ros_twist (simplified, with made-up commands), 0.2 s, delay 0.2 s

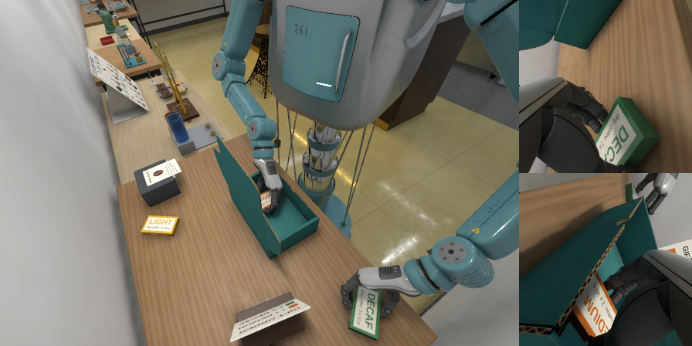R 358 26 26, 42 -11 -90, 25 97 0, 59, tips 15 14 124, 21 94 127, 4 82 126. L 406 399 20, 40 17 -90, -39 92 0, 53, tips 15 -11 124, 21 -79 125, 4 -80 125. Base. Camera 635 351 631, -43 -51 -74, -71 70 -7

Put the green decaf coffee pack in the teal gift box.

right_twist: {linear: {x: 0.000, y: 0.000, z: 0.000}, angular: {x: 0.00, y: 0.00, z: 0.00}}
right_gripper: {position: 0.061}
right_thumb: {thumb_x: 0.000, thumb_y: 0.000, thumb_z: 0.000}
right_index: {index_x: 0.000, index_y: 0.000, index_z: 0.000}
right_middle: {middle_x: 0.000, middle_y: 0.000, middle_z: 0.000}
left_twist: {linear: {x: -0.017, y: -0.017, z: 0.139}, angular: {x: 0.00, y: 0.00, z: 0.00}}
left_gripper: {position: 0.038}
left_thumb: {thumb_x: 0.000, thumb_y: 0.000, thumb_z: 0.000}
left_index: {index_x: 0.000, index_y: 0.000, index_z: 0.000}
left_middle: {middle_x: 0.000, middle_y: 0.000, middle_z: 0.000}
cmd_vel: {linear: {x: 0.000, y: 0.000}, angular: {z: 0.00}}
